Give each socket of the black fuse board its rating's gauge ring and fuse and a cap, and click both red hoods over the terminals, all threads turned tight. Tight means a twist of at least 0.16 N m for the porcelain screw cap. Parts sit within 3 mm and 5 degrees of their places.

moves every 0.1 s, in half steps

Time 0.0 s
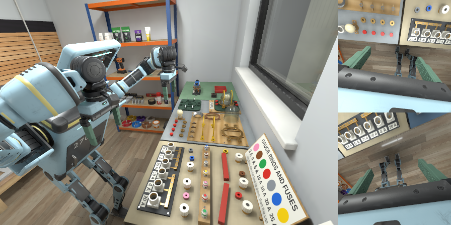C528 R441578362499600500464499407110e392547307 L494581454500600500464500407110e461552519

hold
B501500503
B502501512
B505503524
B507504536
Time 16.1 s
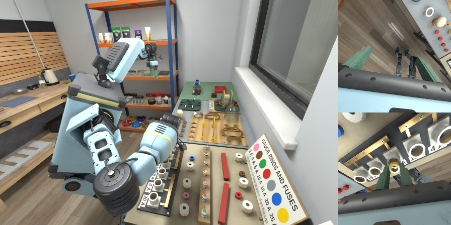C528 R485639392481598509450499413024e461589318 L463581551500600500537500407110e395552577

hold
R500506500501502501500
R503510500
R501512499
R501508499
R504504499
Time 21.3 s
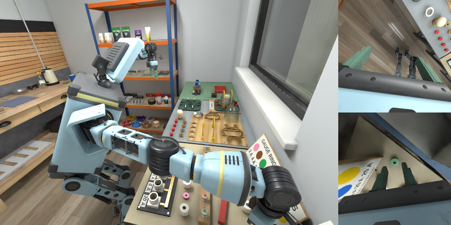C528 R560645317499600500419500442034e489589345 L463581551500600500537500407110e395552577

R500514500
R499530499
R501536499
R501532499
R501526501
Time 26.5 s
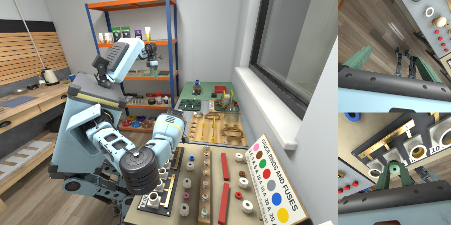C528 R488641407481597511450500414024e474585328 L463581551500600500537500407110e395552577

R507502496499500499500
R503504497495500491500e503492506
R499508501489500483500
R499510501485500476500
R497510503485500476500
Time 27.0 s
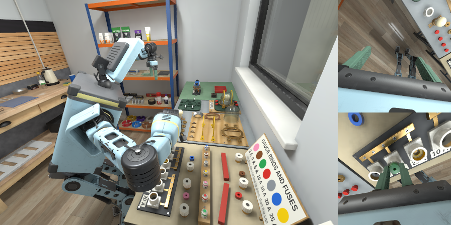C528 R489642407492600504450499414024e476583329 L463581551500600500537500407110e395552577

R499506501491500484500
hold
R500500500
hold
R500500500501500499510
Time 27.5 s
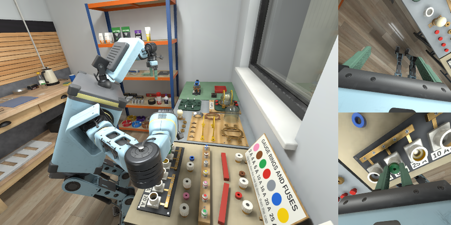C528 R489643407499600500450499414026e477583331 L463581551500600500537500407110e395552577

R500500500501500499508
R500500500500500500500
hold
hold
hold
R501486499
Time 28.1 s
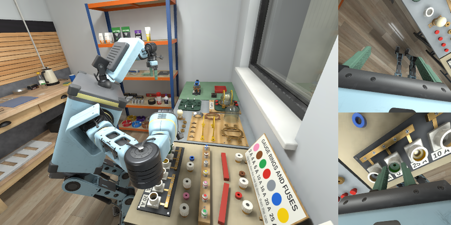C528 R489643407499600500449500414032e477583331 L463581551500600500537500407110e395552577

R509472492
R532468475
R555474456
R572486443
R581496437
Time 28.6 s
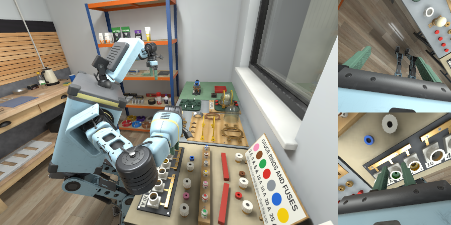C528 R499637399499600501450500414032e472583326 L463581551500600500537500407110e395552577

R584502435e482504487
R585502433
R585502433499500499500
R583504433
R584502435
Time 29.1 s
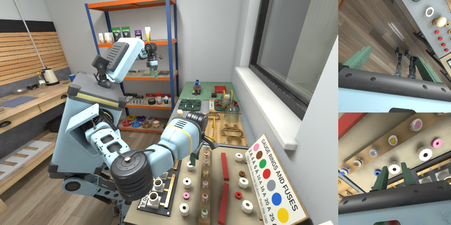C528 R520637383499600501450500414032e470585324 L463581551500600500537500407110e395552577

R584502435
R584502435
R585502436e526490525
R585502436e530488529
R584504437e537490536
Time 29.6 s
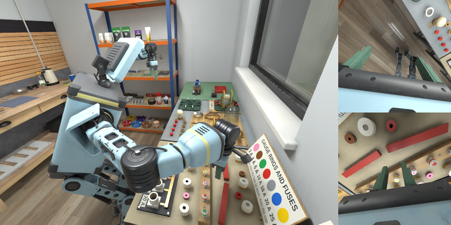C528 R545638364498600501449500414032e476583329 L463581551500600500537500407110e395552577

R580516441e538498541
R569526448e543502545
R546530465
R523528484497500497500
R509520497
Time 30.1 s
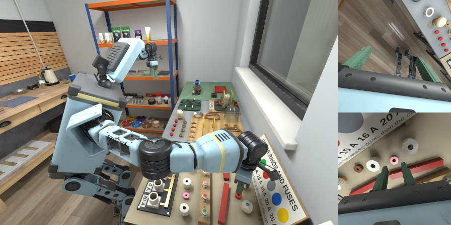C528 R560644352499600500449500414032e484584338 L463581551500600500537500407110e395552577

hold
hold
hold
R500516500
R501530499
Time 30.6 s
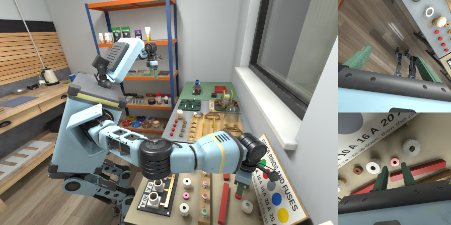C528 R560646352500600500449500414032e484585338 L463581551500600500537500407110e395552577

R501536499
R501532501
R500526500
R500518500
R500510500
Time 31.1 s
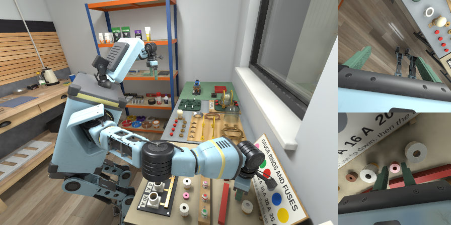C528 R560653352500600500449500414032e485588339 L463581551500600500537500407110e395552577

hold
hold
R499500499500500500468
hold
hold
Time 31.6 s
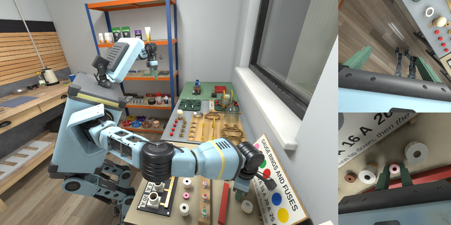C528 R560654352500600500450500414024e485588339 L463581551500600500537500407110e395552577

hold
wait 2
R500486500
R499468501
R483446505501500501500
R463436513501500504500
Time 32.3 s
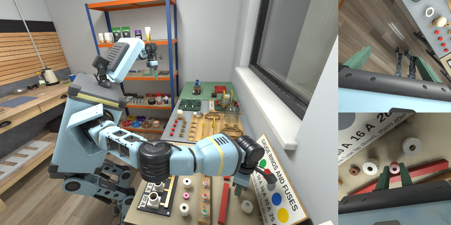C528 R558646353499600500449500414024e483586337 L463581551500600500537500407110e395552577

R437444521503500506500
R416464527504500507500
R403478531505500509500
R399486532505500509500
R399490532505500509500
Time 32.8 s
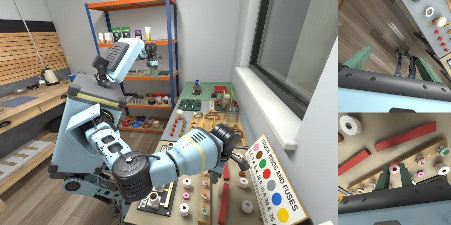C528 R537638359494600503450500414024e470586324 L463581551500600500537500407110e395552577

R399492532505500509500
R400490534505500509500
R399490535504500510500
R400490534503500509500
R399492532505500509500
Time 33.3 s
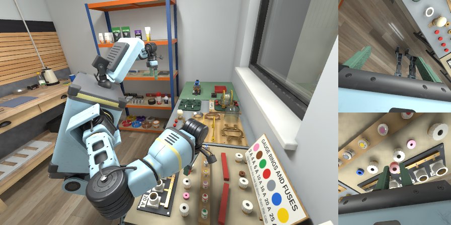C528 R507635369487599506450499414024e457590316 L463581551500600500537500407110e395552577

R399492532505500509500
R400494534505500509500
R404502533504500507500e465520486 Le500500500
R417514529504500507500e468522489
R446524518
